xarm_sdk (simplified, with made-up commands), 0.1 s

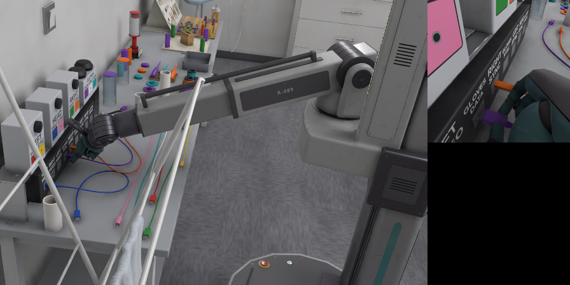R 810 244 32, 51 24 -83, 26 -96 -12, 0, tips 18 35 104, 19 60 104, 7 32 70, -8 29 64, -17 31 56. Base. Camera 61 1417 874, 22 -85 -48, -95 -30 10
arm.set_servo_cartesian([809.9, 244.3, 31.6, -171.8, -33.4, 10.7])
arm.set_gripper_position(0)
arm.move_thumb(17.5, 35.4, 104.2)
arm.move_index(18.7, 59.7, 103.5)
arm.move_middle(6.9, 32.3, 70.1)
arm.move_ring(-7.7, 28.8, 63.6)
arm.move_little(-16.9, 31.1, 56.1)
base.move(0.0, 0.0, 0.0)

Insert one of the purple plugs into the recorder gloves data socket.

arm.set_servo_cartesian([812.9, 246.8, 31.5, -169.8, -34.2, 7.7])
arm.set_gripper_position(1)
arm.move_thumb(22.5, 64.5, 80.5)
arm.move_index(25.8, 33.5, 80.0)
arm.move_middle(6.9, 32.4, 70.4)
arm.move_ring(-8.0, 29.0, 62.5)
arm.move_little(-16.7, 31.2, 56.6)
